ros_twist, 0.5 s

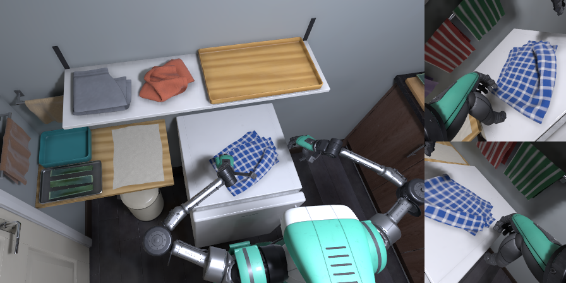R 503 -177 133, -2 9 -100, 92 40 2, 60, tips 15 9 124, 21 84 125, 4 84 125, -13 85 122, -28 87 109. L 468 163 148, 0 -1 -100, -97 22 0, 60, tips 15 -9 124, 21 -84 126, 4 -84 125, -13 -85 122, -27 -87 109. Base. Camera -2 373 1360, 45 -13 -88, -19 -98 4

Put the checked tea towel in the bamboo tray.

right_twist: {linear: {x: 0.011, y: 0.006, z: 0.010}, angular: {x: -0.15, y: -0.04, z: 0.03}}
right_gripper: {position: 0.060}
right_thumb: {thumb_x: 0.000, thumb_y: 0.000, thumb_z: 0.000}
right_index: {index_x: 0.000, index_y: 0.000, index_z: 0.000}
right_middle: {middle_x: 0.000, middle_y: 0.000, middle_z: 0.000}
right_ring: {ring_x: 0.000, ring_y: 0.000, ring_z: 0.000}
right_little: {little_x: 0.000, little_y: 0.000, little_z: 0.000}
left_twist: {linear: {x: 0.000, y: 0.000, z: 0.000}, angular: {x: 0.00, y: 0.00, z: 0.00}}
left_gripper: {position: 0.060}
left_thumb: {thumb_x: 0.000, thumb_y: 0.000, thumb_z: 0.000}
left_index: {index_x: 0.000, index_y: 0.000, index_z: 0.000}
left_middle: {middle_x: 0.000, middle_y: 0.000, middle_z: 0.000}
left_ring: {ring_x: 0.000, ring_y: 0.000, ring_z: 0.000}
left_little: {little_x: 0.000, little_y: 0.000, little_z: 0.000}
cmd_vel: {linear: {x: 0.000, y: 0.000}, angular: {z: 0.000}}
